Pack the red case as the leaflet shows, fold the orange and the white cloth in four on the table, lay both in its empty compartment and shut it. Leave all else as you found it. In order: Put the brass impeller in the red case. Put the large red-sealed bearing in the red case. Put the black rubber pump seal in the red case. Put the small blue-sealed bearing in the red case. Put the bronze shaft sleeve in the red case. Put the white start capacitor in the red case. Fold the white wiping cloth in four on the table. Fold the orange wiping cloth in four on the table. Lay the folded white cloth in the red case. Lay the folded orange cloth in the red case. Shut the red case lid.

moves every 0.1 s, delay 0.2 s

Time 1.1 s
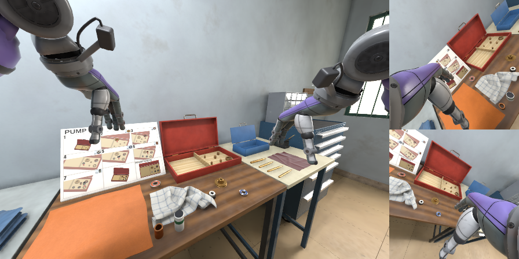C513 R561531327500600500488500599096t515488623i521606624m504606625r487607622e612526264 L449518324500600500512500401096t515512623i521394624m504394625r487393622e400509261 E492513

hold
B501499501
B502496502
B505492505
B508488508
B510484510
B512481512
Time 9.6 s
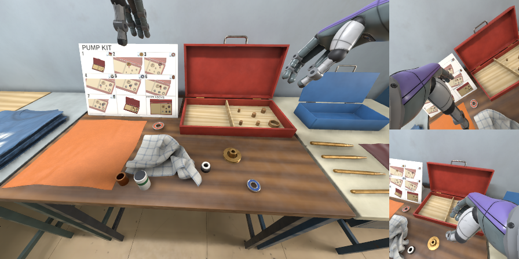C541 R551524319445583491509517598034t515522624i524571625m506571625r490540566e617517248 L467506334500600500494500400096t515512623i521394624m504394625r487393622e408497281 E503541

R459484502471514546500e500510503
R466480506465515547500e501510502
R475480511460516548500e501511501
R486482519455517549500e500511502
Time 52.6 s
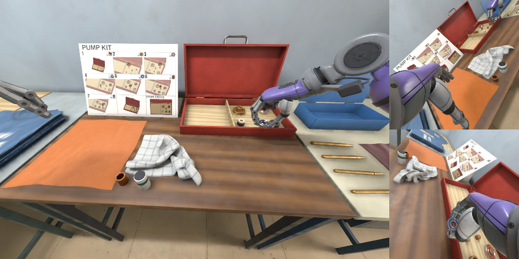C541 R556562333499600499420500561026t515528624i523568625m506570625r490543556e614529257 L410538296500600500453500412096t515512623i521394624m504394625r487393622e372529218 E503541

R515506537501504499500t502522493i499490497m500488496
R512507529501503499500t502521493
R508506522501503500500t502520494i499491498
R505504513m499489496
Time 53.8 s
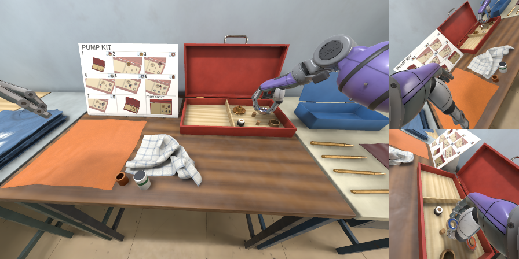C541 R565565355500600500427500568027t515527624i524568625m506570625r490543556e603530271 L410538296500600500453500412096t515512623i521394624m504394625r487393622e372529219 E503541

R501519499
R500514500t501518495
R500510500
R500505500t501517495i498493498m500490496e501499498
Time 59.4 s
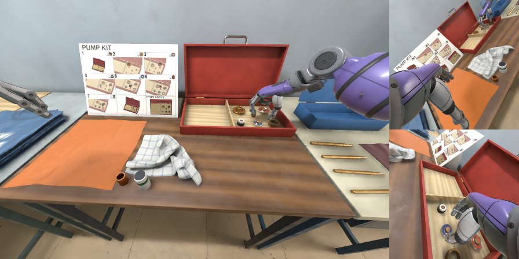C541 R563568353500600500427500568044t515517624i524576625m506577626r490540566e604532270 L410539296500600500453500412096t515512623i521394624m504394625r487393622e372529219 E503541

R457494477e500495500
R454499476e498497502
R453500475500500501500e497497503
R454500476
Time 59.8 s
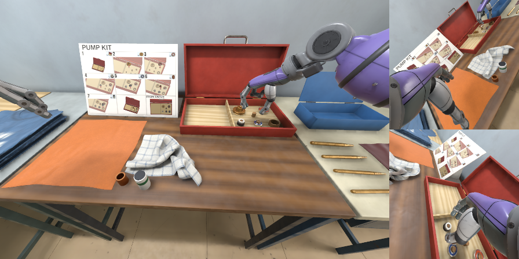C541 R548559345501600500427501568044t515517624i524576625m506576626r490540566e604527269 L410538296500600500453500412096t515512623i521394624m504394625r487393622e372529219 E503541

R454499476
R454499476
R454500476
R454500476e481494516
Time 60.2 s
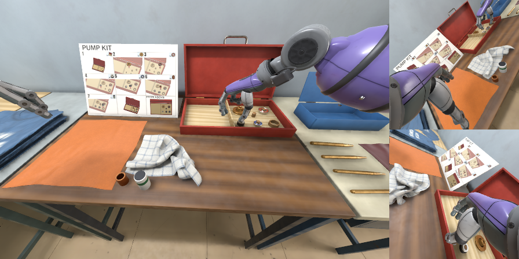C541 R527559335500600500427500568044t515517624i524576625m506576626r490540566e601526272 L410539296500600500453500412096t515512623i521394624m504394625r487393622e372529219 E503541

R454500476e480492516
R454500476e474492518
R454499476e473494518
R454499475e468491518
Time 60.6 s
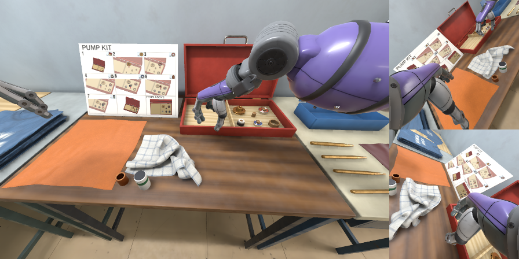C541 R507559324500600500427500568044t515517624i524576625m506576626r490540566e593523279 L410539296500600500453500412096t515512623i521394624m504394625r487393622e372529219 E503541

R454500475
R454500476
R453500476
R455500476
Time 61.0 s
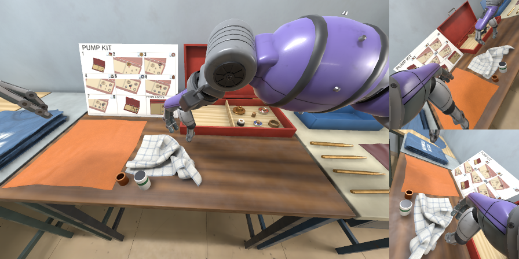C541 R487559314500600500427500568044t515517624i524576625m506576626r490540566e579520287 L410539296500600500453500412096t515512623i521394624m504394625r487393622e372529219 E503541

R455502476e457494510
R456506477e457495507
R461511479e459499504
R469514483
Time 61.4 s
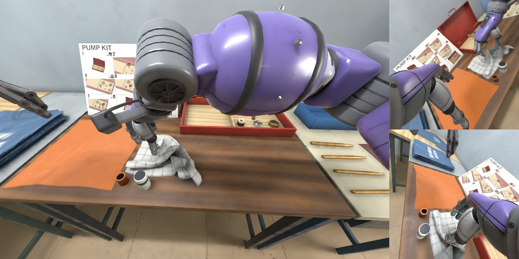C541 R467559303500600500427500568044t515517624i524576625m506576626r490540566e560517293 L410538296500600500453500412096t515512623i521394624m504394625r487393622e372529219 E503541

R476515487
R483512491
R491507495
hold
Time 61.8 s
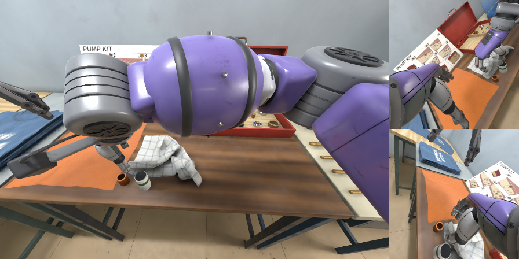C541 R452566296500600500427501568044t515517624i524576625m506576626r490540566e545520295 L410540296500600500453500412096t515512623i521394624m504394625r487393622e372530218 E503541

hold
hold
hold
hold
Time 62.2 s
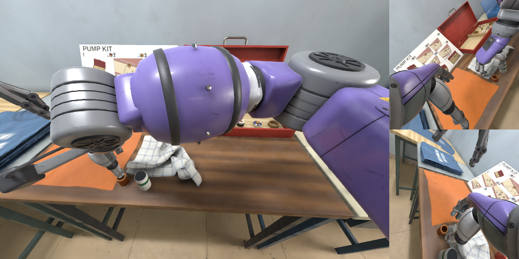C541 R450567294500600500427500568044t515517624i524576625m506576626r490540566e542520295 L410540296500600500453500412096t515512623i521394624m504394625r487393622e372530218 E503541

R500499501
hold
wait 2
R498511499t500501500m500499500
R497522499t501509499i500496500m500495499r500500499
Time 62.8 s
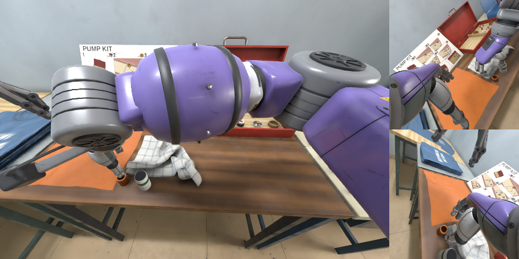C541 R450567295500600500427500568044t515517624i524576625m506576626r490540566e542520295 L410540296500600500453500412096t515512623i521394624m504394625r487393622e372530218 E503541

R498527499t500502500i500498500m500497500r499500500
R499525499t500506499i500497500m500496499r500500499
R499521499t501515497i499492499m500492498r500501498
R500514500t500502500i500499500m500499500r501500500
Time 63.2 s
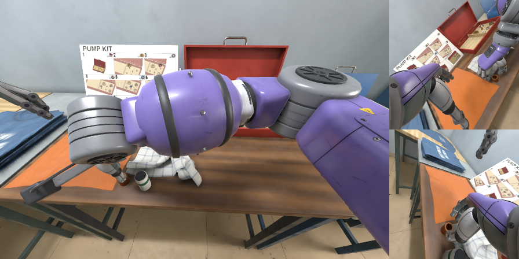C541 R449576294500600500427500568036t515522624i524574625m506573625r490540566e541525295 L410540296500600500453500412096t515512623i521394624m504394625r487393622e372530218 E503541

R500508500t499494501m500503501r500500501
Rt499490502m500505501
hold
Rt500498500
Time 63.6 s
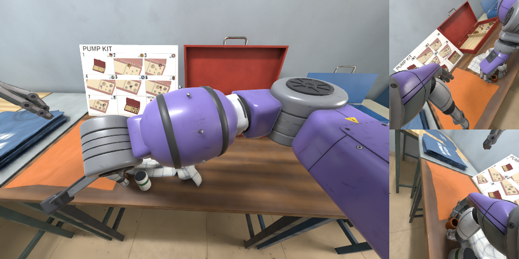C541 R449582294500600500427500568033t515524624i524572625m506571625r490540566e541529295 L410540296500600500453500412096t515512623i521394624m504394625r487393622e372530218 E503541

Rt500504500i500498500m500497500
Rt500508500i500493500m500492500
Rt500503500i500497500m500498500
Rt501511497i499495499m500495498r500500499
Rt502526492i499489497m500489496r500500497
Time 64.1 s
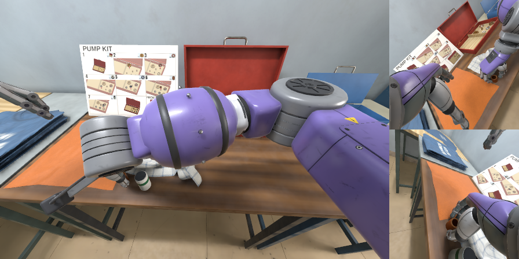C541 R449582294500600500427500568027t515526624i524568625m506568625r490540566e541529295 L410540296500600500453500412096t515512623i521394624m504394625r487393622e372530218 E503541

Rt504537484i498482494m499482493
Rt504535483i498482494m499481492r500500497
Rt504535483i497481493m499480491r500500497
Rt504534483m499479491
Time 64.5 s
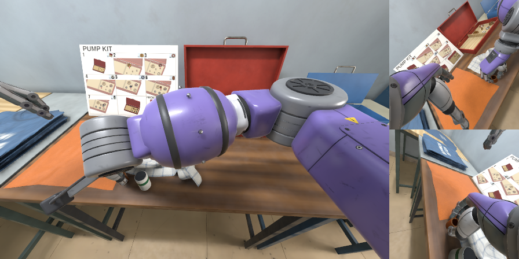C541 R449582294500600500427500568017t516533623i524565624m506566624r490540563e541529295 L410540296500600500453500412096t515512623i521394624m504394625r487393622e372530218 E503541

Rm499480491r500500497
Rt503528487i498486495m500484493
R500497500500501500500t501520492i499490497m502488495r500501497e500494500
R500480500500503500500t500517494i499492498m502490496r500501497
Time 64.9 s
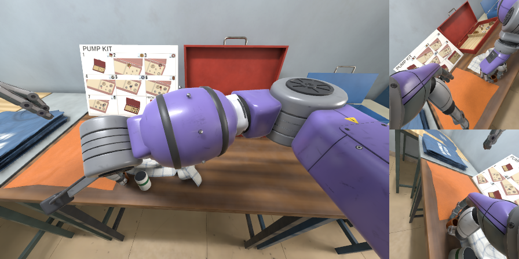C541 R449582294500600500427500568016t516533623i523563624m503565624r490540559e541529295 L410540296500600500453500412096t515512623i521394624m504394625r487393622e372530218 E503541

R501462501501505500500t500517494
R507454504501506500500r500501499
R515457509500506500500t500521492i498491497m501488496r500502499e513474498
R527472518499507500500t501524491i498489497m501487495
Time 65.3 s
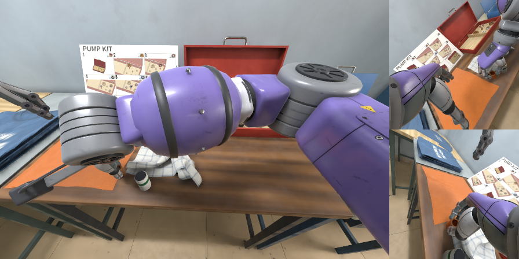C541 R449571295500600501430499572017t516532623i524564625m505566624r490542556e541524295 L410540296500600500453500412096t515512623i521394624m504394625r487393622e372530218 E503541

R538487525500508500500t502527489i498488496m500485494
R542496527500508500500
R542499527500507500500t502526489
R543500528500506499500t502525490e539502493
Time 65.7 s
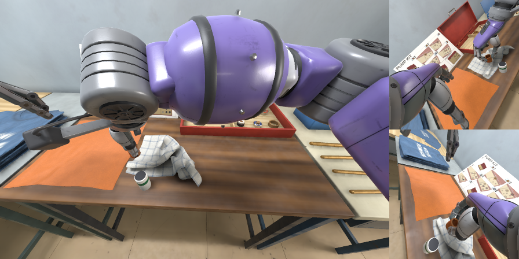C541 R463560303499600500439499579017t515533623i524564625m506566625r490543555e551517294 L410539296500600500453500412096t515512623i521394624m504394625r487393622e372530218 E503541

R543500528500506499500e537502491
R544500528500507500500e536502489
R544500528500507500500t502524490i498489496m500486494e534504488
R542500527500506499500e532503487
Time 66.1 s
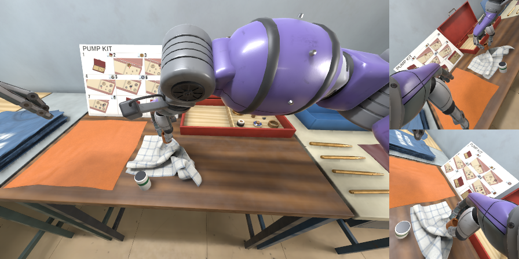C541 R482560315499600500447500585017t515533623i524563625m506566625r490543555e569519291 L410539296500600500453500412096t515512623i521394624m504394625r487393622e372530218 E503541

R542500528500506499500t502523491i498490497e530502486
R543500528500507500500
R544500528500507500500
R544500529500507500500
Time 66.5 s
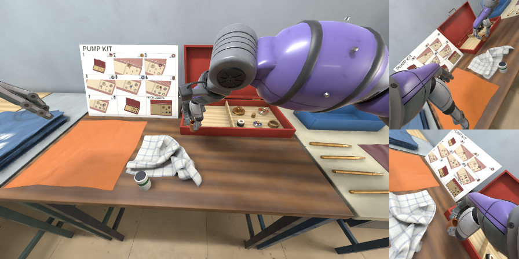C541 R501560327500600500455500589017t515533623i523563625m506566625r490543555e583520286 L410540296500600500453500412096t515512623i521394624m504394625r487393622e372530218 E503541

R542500528500506500500
R542500527500506500500t503522491
R543500527501506499500e514500489
R544500528501507499500e512499490
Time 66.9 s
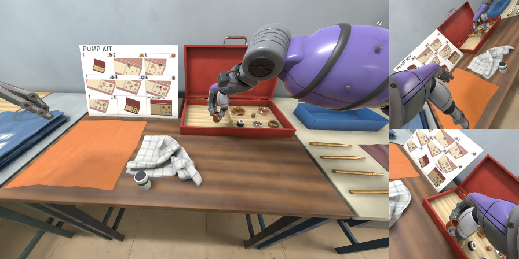C541 R520560339499600500464500593017t515533623i523564625m506566625r490543555e593523280 L410540296500600500453500412096t515512623i521394624m504394625r487393622e372530218 E503541

R542500528500507500500e508500493
R542500527500506500500
R542500527501506500500
R542501527501507500500
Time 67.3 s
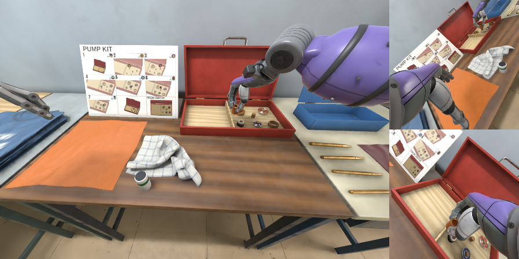C541 R539561352500600500474500597017t515533623i523564625m506566625r490543555e598524276 L410540296500600500453500412096t515512623i521394624m504394625r487393622e372530218 E503541

R542503527500507500500
R535505523500506499500
R529506519501504499500
R522506515501503500500
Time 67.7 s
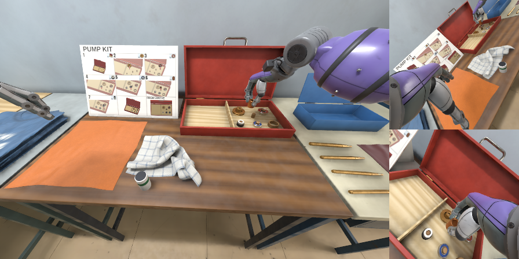C541 R557562363499600500484500599017t515533623i523564625m506566625r490543555e599525275 L410540296500600500453500412096t515512623i521394624m504394625r487393622e372530218 E503541

R516505511500503500500
R508502505
R502500501
hold
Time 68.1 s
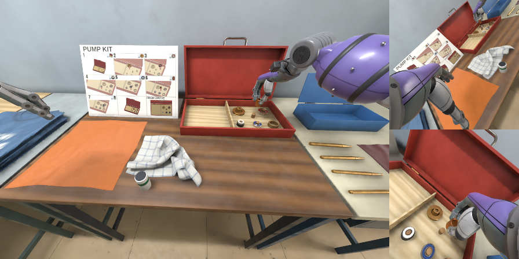C541 R566564369499600500488500599017t515533623i523564625m506566625r490543555e597527276 L410540296500600500453500412096t515512623i521394624m504394625r487393622e372530218 E503541

R500500500
R500502500
R498509501e500500500
R496517501
R497519501
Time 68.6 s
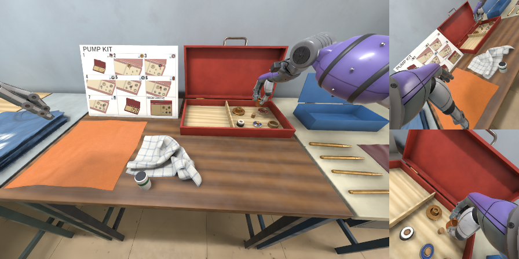C541 R567564369500600500488500599017t515533623i523564625m506566625r490543555e597527276 L410540296500600500453500412096t515512623i521394624m504394625r487393622e372530218 E503541

R499518500
R500512500
R500508500
hold
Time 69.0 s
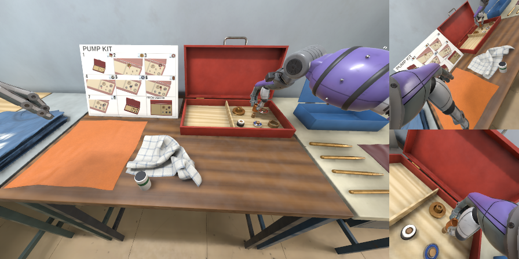C541 R566572370500600500488500599017t515533623i523564625m506566625r490543555e597530276 L410540296500600500453500412096t515512623i521394624m504394625r487393622e372530218 E503541

R500501500
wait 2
R500501500
R500503500
R500505500
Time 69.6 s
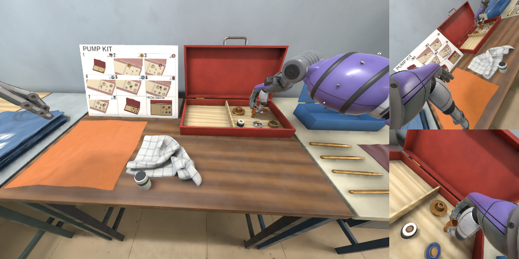C541 R566574370500600500488500599017t515533623i523564625m506566625r490543555e597530276 L410540296500600500453500412096t515512623i521394624m504394625r487393622e372530218 E503541

R500506499
R500507499
R500506500t501523491i498489496m500485493
R500505501
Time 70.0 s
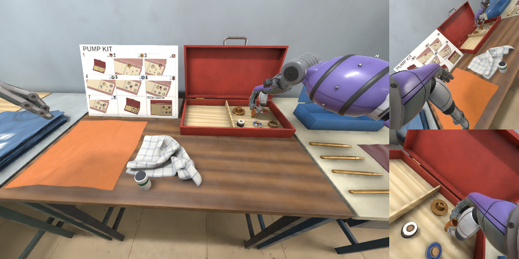C541 R566576370500600500488500599017t516533623i523564625m506566625r490543555e598531276 L410540296500600500453500412096t515512623i521394624m504394625r487393622e372530218 E503541

R500505500
R500506500
R500506500
R500504501t502525490i498489496
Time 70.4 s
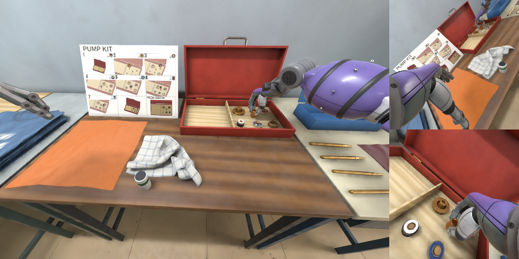C541 R566578369500600500488500599017t515532623i523563624m506566625r490543555e598532276 L410540296500600500453500412096t515512623i521394624m504394625r487393622e372530218 E503541

hold
Rt502526490
R501502500t503527489
hold
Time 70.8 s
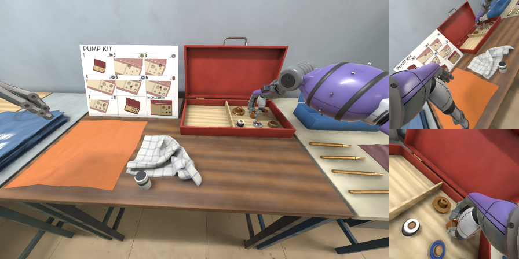C541 R565579370500600500488500599017t515532623i523563624m506565624r490543555e598533276 L410540296500600500453500412096t515512623i521394624m504394625r487393622e372530218 E503541

R500500501
hold
hold
hold
R500500500
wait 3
Rt502519493i499492498m500489496
Rt500506498i500498499m500497499
Rt500499500i500501500m500501500
Rt500499500i500501500m500501500
Rt500499500i499502500m500502500
Rt500498500i500502500m500502500
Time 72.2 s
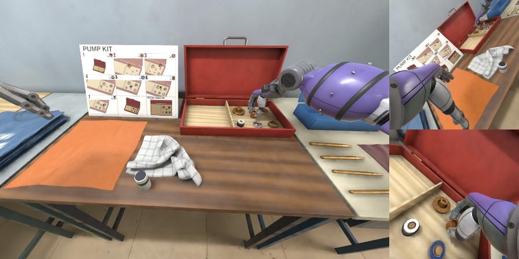C541 R565579370500600500488500599020t515530623i524564624m506566624r490543555e598533276 L410540296500600500453500412096t515512623i521394624m504394625r487393622e372530218 E503541

Rt500493500i500506500m500505500r500499502
Rt500493500i500506500r500498506
Rt500495501i500504501m500502501r500497506
Rr500498506
Rr500499505
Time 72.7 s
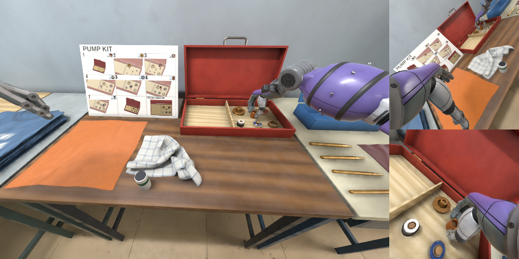C541 R565579370500600500488500599032t515524624i523570624m506572625r490542558e597533276 L410540296500600500453500412096t515512623i521394624m504394625r487393622e372530218 E503541

hold
hold
R499482499t500497500i500503500m500503500r500500501
R496463497
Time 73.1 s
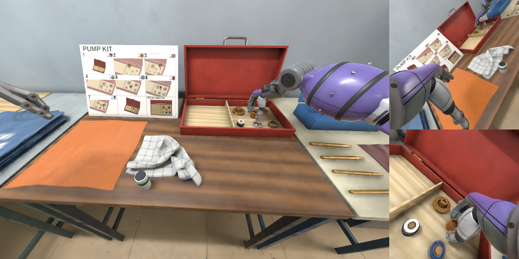C541 R565579370500600500488500599034t515522625i523571625m506572626r490540565e598533276 L410540296500600500453500412096t515512623i521394624m504394625r487393622e372530218 E503541

R488458491
R479463483500498500500
R470477476500494500500e506487494
R464491471499491499500
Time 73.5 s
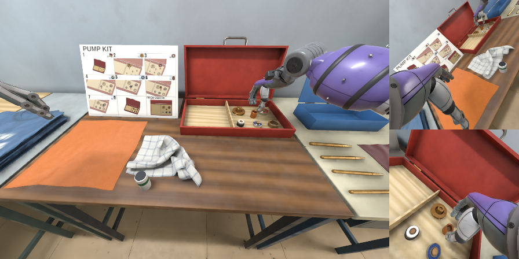C541 R563567368500600500488500599040t515519625i523574625m506574626r490540566e598528276 L410540296500600500453500412096t515512623i521394624m504394625r487393622e372530218 E503541

R460499469499490500500
R458501468499490500500
R459502467499491500500
R458501467500491501500
